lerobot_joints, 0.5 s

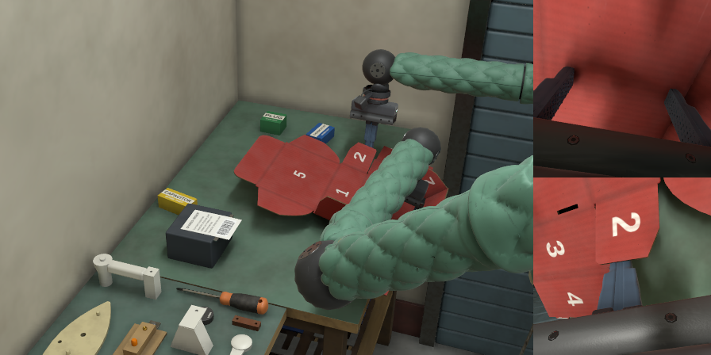R joints 25 52 -31 89 70 -88 -86, 731 -501 870, -5 23 -97, 98 22 0, 0. L joints 47 -4 -86 85 30 -95 9, 584 -316 822, 27 7 -96, -93 -22 -28, 100. Torso joints 854. Camera -7 1067 1902, 47 -69 -55, -83 -56 0
{"right_j1.pos": 25.5, "right_j2.pos": 52.4, "right_j3.pos": -30.8, "right_j4.pos": 88.6, "right_j5.pos": 69.6, "right_j6.pos": -88.0, "right_j7.pos": -85.8, "right_grip.pos": 0, "left_j1.pos": 46.9, "left_j2.pos": -3.5, "left_j3.pos": -86.5, "left_j4.pos": 85.2, "left_j5.pos": 30.2, "left_j6.pos": -94.5, "left_j7.pos": 9.3, "left_grip.pos": 91, "t1.pos": 854.0}

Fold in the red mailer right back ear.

{"right_j1.pos": 25.4, "right_j2.pos": 49.0, "right_j3.pos": -30.5, "right_j4.pos": 90.1, "right_j5.pos": 73.0, "right_j6.pos": -88.7, "right_j7.pos": -83.1, "right_grip.pos": 0, "left_j1.pos": 45.2, "left_j2.pos": -3.3, "left_j3.pos": -81.2, "left_j4.pos": 81.6, "left_j5.pos": 39.2, "left_j6.pos": -92.5, "left_j7.pos": 3.8, "left_grip.pos": 91, "t1.pos": 853.4}
